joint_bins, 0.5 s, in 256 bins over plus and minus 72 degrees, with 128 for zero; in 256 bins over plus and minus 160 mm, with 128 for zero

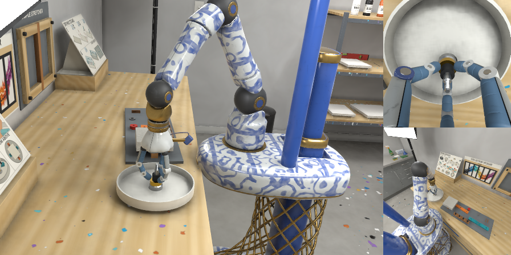R joints -26 23 16 117 -9 42 -19, 370 254 917, -1 0 -100, 41 91 0, 27, tips 0 -21 146, 19 11 146, -18 11 146. Torso joints 530. Base. Camera 357 1231 1475, -8 -92 -38, -100 5 8

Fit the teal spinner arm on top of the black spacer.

129 125 129 127 129 132 127 90 128 119 129 135 132 129 120 132 128 128 128 128 128
